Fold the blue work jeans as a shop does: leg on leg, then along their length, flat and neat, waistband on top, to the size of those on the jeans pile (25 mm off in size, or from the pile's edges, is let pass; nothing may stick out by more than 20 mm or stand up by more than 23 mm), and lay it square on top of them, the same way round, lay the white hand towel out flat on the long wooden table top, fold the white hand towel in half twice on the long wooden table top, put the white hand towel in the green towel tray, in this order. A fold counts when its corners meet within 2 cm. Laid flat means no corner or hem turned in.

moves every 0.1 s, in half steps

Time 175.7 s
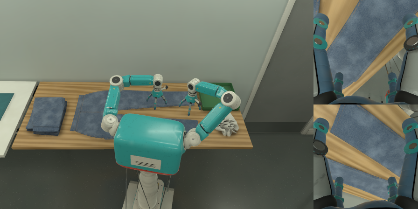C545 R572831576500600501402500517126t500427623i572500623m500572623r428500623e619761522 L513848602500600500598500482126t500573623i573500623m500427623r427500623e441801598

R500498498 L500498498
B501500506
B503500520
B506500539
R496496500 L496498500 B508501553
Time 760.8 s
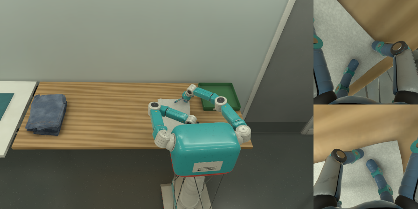C545 R577906671481591537541541419010t500487623i595500610m500510622r405500610e637846600 L583906560513599501599487503035t500522623i593500611m500473625r404500608e509853587

R512504499m500508503 Lm500502500
R510504499m500509504 L504500498m500503500
Rm500510504 L504500498
R504502500m500511505 Lm500503500
Rm500512505 Lm500503499
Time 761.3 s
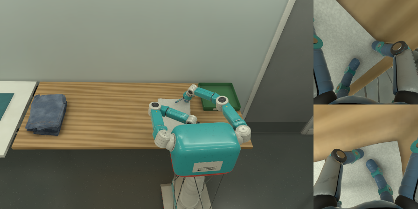C545 R579906671481591537541541419010t500487623i595500610m500510621r405500609e640846601 L584906560513599500599487503032t500522623i593500611m500476625r404500608e510853587

hold
Rm500513505 Lm500502499
Rm500514505 Lm500501499
L500496498t500502500m500498499
R502500500m500515506 L500494498
R502494498 L500490500t500502500m500497500
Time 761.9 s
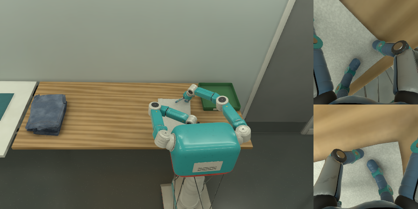C545 R579905671481591537541541419012t500487623i595500609m500512622r405500609e640846601 L584906560514599500599486503032t500523623i593500611m500477623r404500608e510853587

R502488498m500515505 L500484500
R502484496t500491500m500522503 L502478498
R501478494t500489500m500524501 L502474498
R501476492m500520499 L500474498i503500497
R501474492m500512498 L500476498
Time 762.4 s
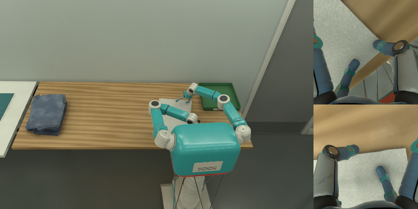C545 R579901670481591537541541419047t500476623i595500609m500537625r404500609e642843601 L584900560514599500599486503035t500524623i593500611m500476623r404500608e510850588

R499476492m500496498 L500480498
R499482490m500488499 L500484498
R501486488498496498500m500487499 L500486500
R501488488496490496500m500491499 L500488500500502502500
R501490486495486494500 L498492500500504502500
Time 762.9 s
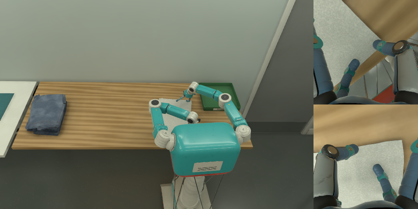C545 R579897668481592534545539420037t500476623i595500609m500526623r404500609e644840602 L584897560513599500599487502035t500524623i593500611m500476623r404500608e510847588

R502490484497484494500 L496492500500504502500
R502490480495484494500r499500499 L492492503500504502500
R504492477495484494500m500499500 L490492505
R503492476495484492500 L489492507500502502500
R505492471495484492500 L489492507500504504500
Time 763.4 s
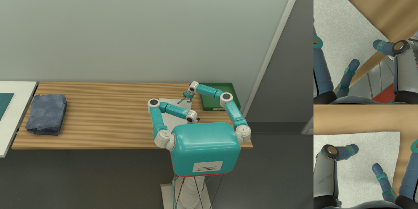C545 R580896663482594528558533426035t500476623i595500609m500524623r405500609e646838602 L582895562512599500599488500035t500524623i593500611m500476623r404500608e508846588

R503492470495484494500 L487494507
R504494465495484494500 L483494510500504502500
R506494463495484494500 L481494510500504502500
R506494461495486494500 L479492512500504504500
R508494459495486492500 L477494512
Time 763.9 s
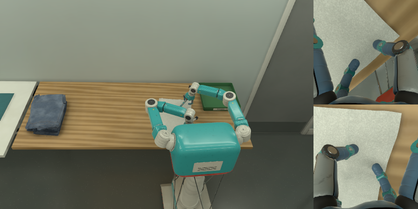C545 R581895654483596522570527434035t500476623i595500609m500524623r405500610e651836603 L577894565509600500600491496035t500524623i593500611m500476623r404500608e504845587

R505494455495484492500 L475494515500502502500
R507492453495484494500 L475494515500504502500
R509492451495484494500 L474494517500504502500
R509494449495484494500 L472494517500504502500
R507496447495484492500 L470494517500504504500
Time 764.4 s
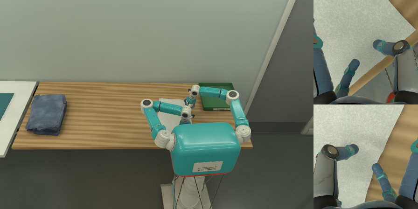C545 R583894640487598516581520445035t500476623i595500609m500524623r405500610e656833603 L569893570507600500599493493035t500524623i593500611m500476623r404500608e495844584

R508494445495484492500 L468496519
R510494441495484494500 L466496522500502502500
R508494439495486494500 L464494522500504502500
R509496437493486495500 L464494524500504504500
R509496435493484493500 L462496524
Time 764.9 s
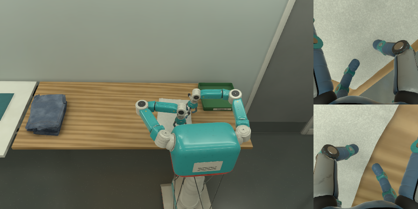C545 R586893624490599510589513457035t500476623i595500609m500524623r405500610e661830603 L560893577504600500599496490035t500524623i593500611m500476623r404500608e486842580

R511496434495484492500 L460496524500502502500
R511494430495484494500 L458496524502504502500
R510494427495484494500 L459496526502504504500
R510496427495484494500 L457496529500504504500
R510496425495484494500 L455496529
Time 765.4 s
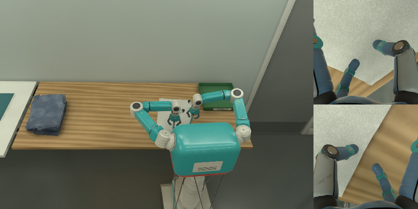C545 R588893605495600505595506471035t500476623i595500609m500524623r405500610e663827602 L548892584502600500599498487035t500524623i593500611m500476623r404500608e477842574

R512496424495486492500 L455496527500502502500
R512496424495486492500e490486497 L457498527500504502500
R511498430495486494500 L460498524500504502500
R508498443496490496500 L466496522500502502500
R508496457496492496500 L476496517
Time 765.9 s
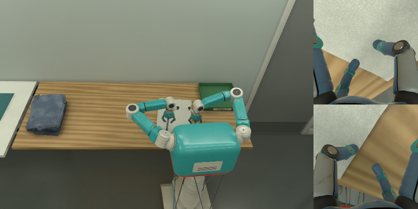C545 R591893587500600501598500482035t500476623i595500609m500524623r405500610e661825602 L538892591501600500599499484035t500524623i593500611m500476623r404500608e470841568

R505496469498494498500 L483498512500500502500
R502498480 L488498505
hold
hold
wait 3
L502496496
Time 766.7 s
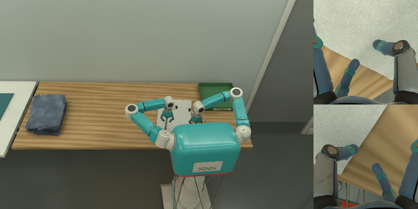C545 R591893584500600500599500484035t500476623i595500609m500524623r405500610e660825602 L536892593500600500599500484035t500524623i593500611m500476623r404500608e469841566

hold
hold
hold
B496500504
B483500517
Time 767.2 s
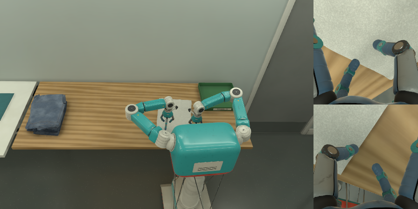C545 R591893584500600500599500484035t500476623i595500609m500524623r405500610e660825601 L536892592500600500599500484035t500524623i593500611m500476623r404500608e469840566

B468499534
B457499546
L499496494 B452500552
B454502553
R498500502 B464503548
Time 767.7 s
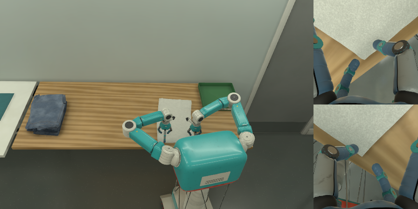C545 R587893559500600500600500497035t500476623i595500609m500524623r405500610e653825588 L530892560500600500600500498035t500524623i593500611m500476623r404500608e467841528

B479504538
hold
hold
R504498502 L504498502
hold
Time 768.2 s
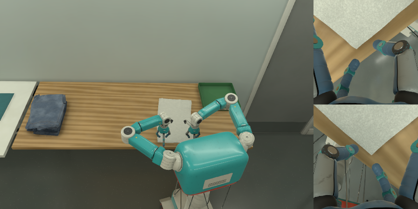C545 R584893555500600500600500503035t500476623i595500609m500524623r405500610e647825586 L527892553500600500600500503035t500524623i593500611m500476623r404500608e466841515

hold
hold
R500498500 L500498500
hold
hold
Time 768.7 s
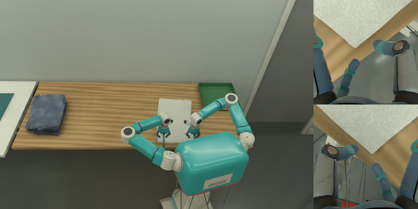C545 R583893555500600500600500503035t500476623i595500609m500524623r405500610e647825586 L527892552500600500600500503035t500524623i593500611m500476623r404500608e466841514

B500500500
R500504498 L500506500
R502512496 L500514498
R502526498 L498528502500502500500
R500534498500502500500 L496536504
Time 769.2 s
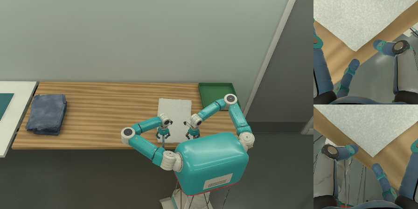C545 R583897555500600500600500503035t500476623i595500609m500524623r405500610e647826586 L527897553500600500600500503035t500524623i593500611m500476623r404500608e466843514

R500536496 L496538504
R500532496 L498534502500502500500
R500522498 L498524500
R502514498500502500500 L498514500
R502506498 L500506500
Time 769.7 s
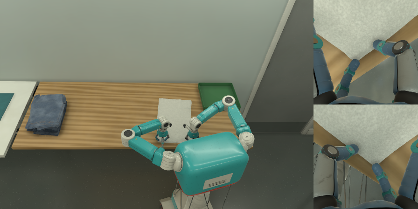C545 R583904554500600500600500501035t500476623i595500609m500524623r405500610e645831587 L526904554500600500600500502035t500524623i593500611m500476623r404500608e466847514

hold
hold
hold
R500498498 L500498498
R500500498 L500500498
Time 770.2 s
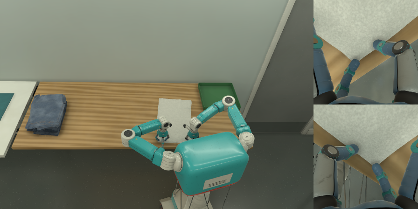C545 R583904554500600500600500501035t500476623i595500609m500524623r405500610e645832587 L526905554500600500600500502035t500524623i593500611m500476623r404500608e466848514

R500504498 L500504498
R500504500 L500504498
R500504500 L502504498
R502504498 L502504498
R502504498 L500504498
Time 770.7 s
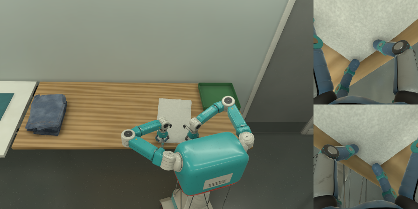C545 R583906554500600500600500501035t500476623i595500609m500524623r405500610e645833587 L526906554500600500600500502035t500524623i593500611m500476623r404500608e466849514

R500504498 L500502498
R500504498 L500502500
L500504500
L500504498
L500504498
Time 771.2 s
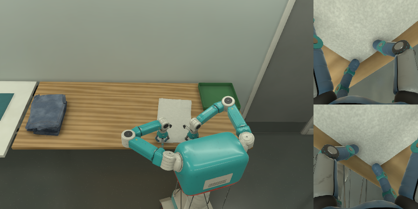C545 R583906554500600500600500501035t500476623i595500609m500524623r405500610e645833587 L526907554500600500600500502034t500524623i593500611m500476623r404500608e466849514

hold
hold
L500502498
Lt500501500m500500501
Rt500499501
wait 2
Rt500503499i501500499m500495499r499500499 Lt500497499i503500497m500506498
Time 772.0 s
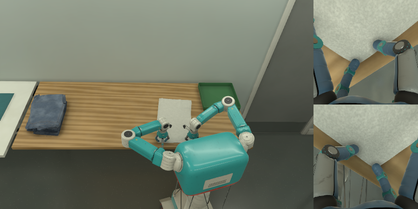C545 R583906554500600500600500501034t500476623i595500609m500524623r405500610e645833587 L526907554500600500600500502035t500524623i593500611m500476623r404500608e466849514

R500504498t500510496i499500501m500486494r501500501 L502502500t500490496i501500499m500516493r501500502
Rt500518491i497500503m500474487r503500503 L504502500t500480490i499500501m500528484r503500503
R500502500t500525485i495500504m500468478r505500504 L504502500t500473483i497500503m500535474r505500504
R498500500t500523485i494500505m500472478r506500505 Lt500477485i496500503m500528478r505500504
R496500498t500515491i495500504m500481487r505500504 L504500498t500487493i495500504m500515490r505500504
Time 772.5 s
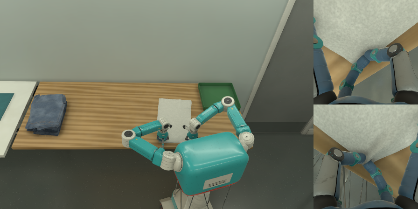C545 R583907554500600500600500501000t500491616i592500613m500505614r409500613e644834587 L527908554500600499600500502000t500507615i591500613m500499611r407500611e466850515

R498502498t500515491i495500504m500480486r505500504 L504500498t500492497i494500504m500510495r505500504
R498502498i496500503 L504500500t500510506i508500494m500487509r495500496
R498504498t500518488i497500502m500477482r503500502 L504500500t500503503i507500495m500496505r497500497
R498504498t500517490m500480486 L504504500t500507506m500487509r493500495
R498504498t500516491m500480487 Lt500501504i504500496m500493504
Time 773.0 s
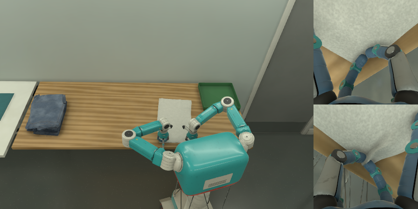C545 R582907554500600500600500501000t500492619i586500617m500504616r415500618e644834587 L528908554500600500600500502001t500508619i593500612m500494619r407500611e467850515

R498504498t500514492i498500501m500482489r501500501 L504504498t500497502i502500498m500500501r499500500
R496504498t500516490m500479486 Lt500494499i497500502m500506498r505500504
R496504498i497500501m500480487 L502504498t500495499i495500504m500508497
Rt500522483i497500502m500471475r500500499 L502504498t500490494i495500504m500517489r505500504
R498504500t500523481i496500502m500469472 Lt500482485i495500504m500527476r505500504
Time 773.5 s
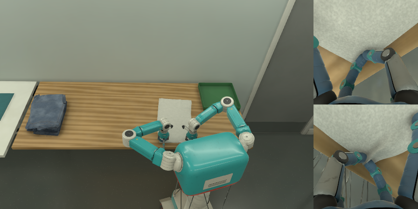C545 R581907554500600500600500501000t500494620i583500618m500505618r417500619e643834586 L529908554500600500600500502000t500502619i590500613m500495619r409500613e467850516

R498502500t500523480i495500502m500469471r499500499 Lt500478481i494500504m500531469r506500504
Rt500523480i497500501 Li494500504m500531469r506500504
Ri496500502 Li494500504r506500504
Ri495500502 Li494500503r506500503
Rm500468470 Lt500478480i494500503r505500503
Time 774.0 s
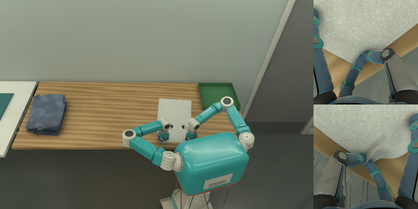C545 R581907554500600500600500501000t500494619i580500620m500506618r420500620e643834586 L529908554500600500600500502000t500502619i583500618m500495619r418500619e467850516

hold
Li494500503r504500502
Lr502500501
hold
Rt500525479m500470471 Lr501500500
